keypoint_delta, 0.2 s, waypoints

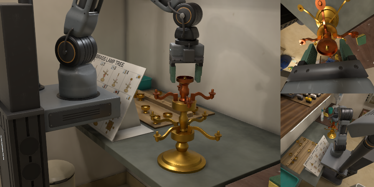R 140 247 1033, 0 100 1, 100 0 6, 66. Base. Camera 533, 0 28 96, 100 -1 0

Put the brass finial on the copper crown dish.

R500485501500499499500499501 B500500500
